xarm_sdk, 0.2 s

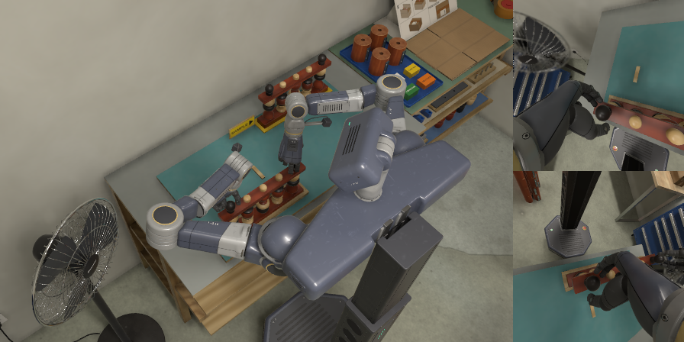R 410 -141 242, 23 -25 -94, -64 69 -34, 43, tips 15 18 125, 24 76 125, 6 76 125, -10 40 66, -22 39 60. L 416 139 237, -24 -26 -94, -65 -68 35, 44, tips 15 -17 125, 23 -76 125, 6 -76 126, -10 -40 66, -21 -39 60. Base. Camera -302 617 1650, 44 -36 -82, -63 -78 1
right.set_servo_cartesian([410.5, -140.6, 242.1, -160.1, 0.1, -136.8])
right.set_gripper_position(385)
right.move_thumb(15.1, 17.5, 124.5)
right.move_index(23.6, 75.9, 125.4)
right.move_middle(6.0, 76.2, 125.1)
right.move_ring(-9.9, 40.2, 66.4)
right.move_little(-21.6, 39.4, 59.8)
left.set_servo_cartesian([416.4, 138.8, 237.0, 159.6, -0.4, -43.4])
left.set_gripper_position(387)
left.move_thumb(14.5, -17.1, 124.8)
left.move_index(23.4, -75.8, 125.1)
left.move_middle(6.0, -75.9, 125.6)
left.move_ring(-9.7, -40.4, 66.1)
left.move_little(-21.3, -39.3, 59.8)
base.move(0.0, 0.0, 0.0)

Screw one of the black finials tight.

right.set_servo_cartesian([410.7, -141.5, 235.6, -160.1, 0.1, -112.3])
right.set_gripper_position(383)
right.move_thumb(15.1, 17.0, 124.6)
right.move_index(23.6, 75.1, 125.4)
right.move_middle(6.0, 75.7, 125.2)
right.move_ring(-10.3, 40.2, 65.8)
right.move_little(-21.4, 39.5, 59.9)
left.set_servo_cartesian([414.6, 139.3, 230.5, 159.9, 0.1, -20.9])
left.set_gripper_position(390)
left.move_thumb(14.5, -16.8, 124.8)
left.move_index(23.4, -76.0, 125.5)
left.move_middle(6.0, -76.0, 125.7)
left.move_ring(-9.8, -40.4, 66.2)
left.move_little(-21.1, -39.3, 59.9)
